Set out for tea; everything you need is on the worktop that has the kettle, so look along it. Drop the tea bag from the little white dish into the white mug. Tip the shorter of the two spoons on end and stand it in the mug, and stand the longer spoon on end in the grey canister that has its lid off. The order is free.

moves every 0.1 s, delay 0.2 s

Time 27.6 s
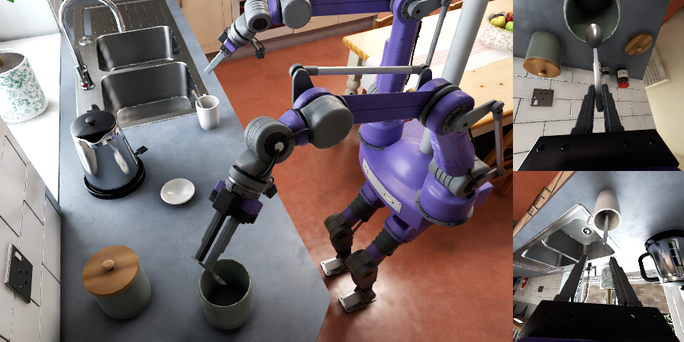C547 R464654506439576520469500405042e606602505 L478648328454570446576500435012e600616406

L500543500
L500538500
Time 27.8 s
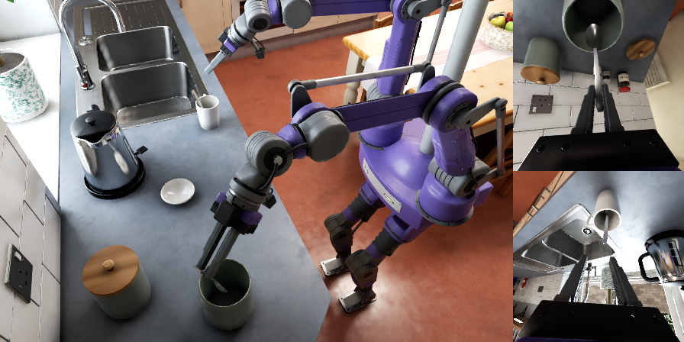C547 R464654506439576520469500405042e606602505 L478658328453570446576500435012e601615406

L500532500
L500522500
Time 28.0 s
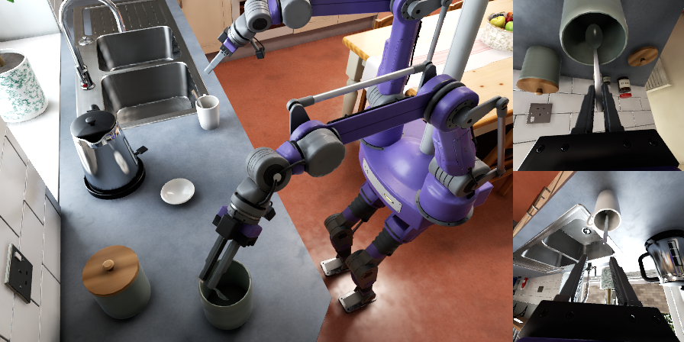C547 R464654506439576520469500405042e606602505 L478665328453570446576500435012e601616406

L500513500500500499530
hold
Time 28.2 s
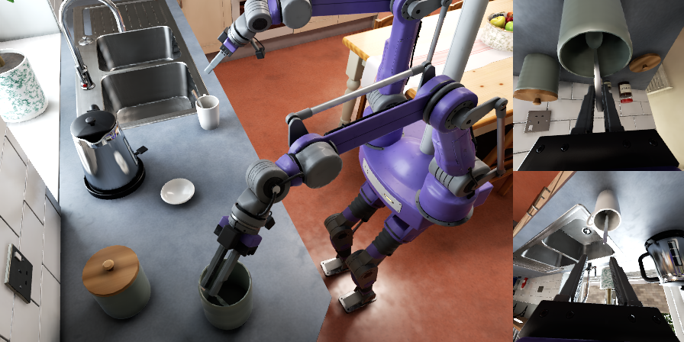C547 R464654506439576520469500405042e606602505 L478674328454570446576500435012e600616406

L500501500
hold
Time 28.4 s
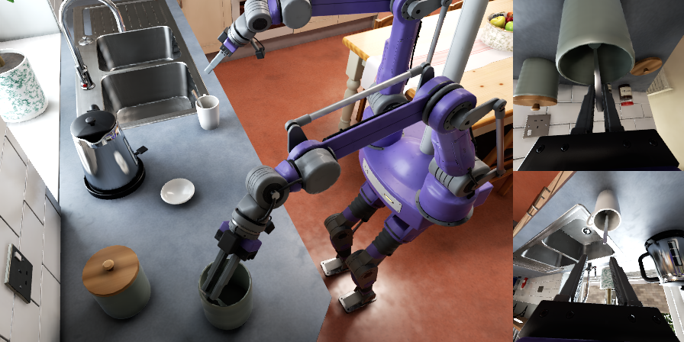C547 R464654506439576520469500405042e606602505 L478676328454570446576500435012e600616406

hold
hold
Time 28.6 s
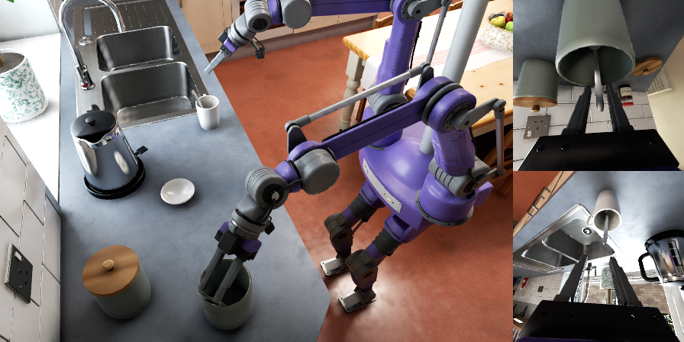C547 R464654506439576520469500405042e606602505 L478676328454571446576500435042e600616406

hold
hold
L505495506
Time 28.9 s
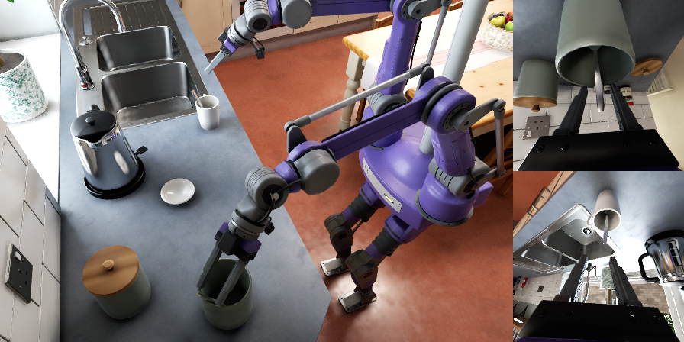C547 R464654506439576520469500405042e606602505 L478676328454571446576500435042e600616406

L511488513
L520479520502500499500
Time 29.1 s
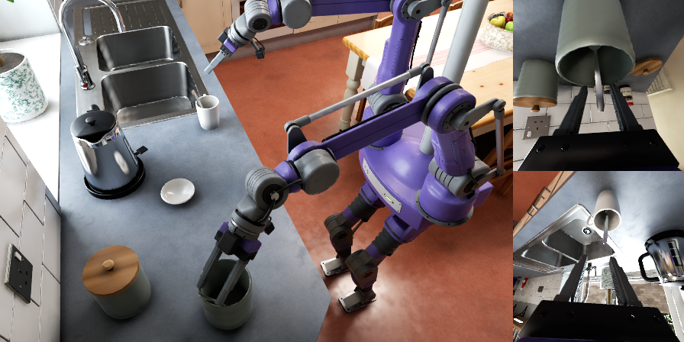C547 R464654506439576520469500405042e606602505 L478676328454571446576500435042e600616406

L527472524503500498500
L531467521505500497500
